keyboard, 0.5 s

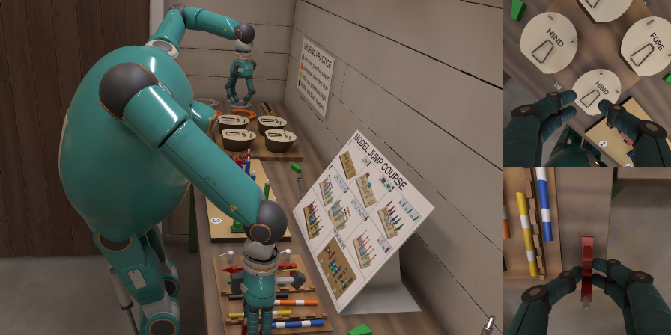R 56 627 634, 0 100 -1, 23 -1 -97, 8, tips 0 -12 146, 12 14 147, -12 11 148. L 2 497 1624, 1 100 0, 80 -1 -60, 28, tips 0 23 145, 12 -22 146, -12 -22 147. Base. Camera 685, 4 42 90, 100 -9 0

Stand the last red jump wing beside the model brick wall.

R> r39 w2 q3 x8 thumb 0 6 -2 index 0 -6 -2 middle 0 -6 -2
